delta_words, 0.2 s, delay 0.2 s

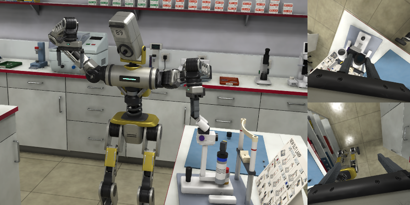R -416 363 1901, 0 100 0, -98 0 18, 110. L 197 485 1518, 9 98 -18, -15 20 97, 39. Base. Camera 846, 1 28 96, 100 -4 0

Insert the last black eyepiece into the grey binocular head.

R right 0 L left 4 up 42 away 12 tipaway 0 B500500500
